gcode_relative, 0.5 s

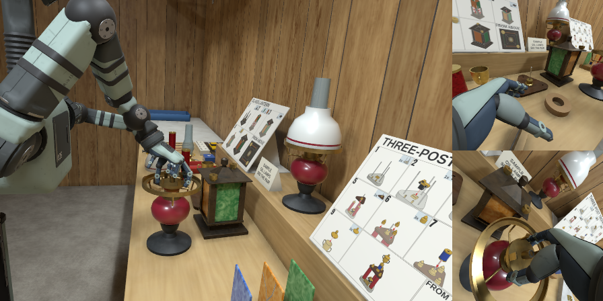R 413 -39 196, -1 -1 -100, 96 -28 0, 68, tips 13 0 104, 20 81 107, 5 80 105, -8 36 47. L 400 364 109, -10 -81 -57, -99 13 -1, 81, tips 13 10 103, 18 -89 104, 3 -90 105, -11 -90 102. Base. Camera 345 -840 502, 25 93 -25, 97 -24 8

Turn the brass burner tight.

T1 G91 G1 X-0.4 Y0.1 Z20.6 A-0.1 B0.0 C6.0 S80.6
T1 M100 (thumb) -0.9 -11.6 -0.7
T1 M100 (index) 0.0 6.8 -2.3
T1 M100 (middle) -0.2 8.7 0.0
T1 M100 (ring) 0.0 -1.2 6.1
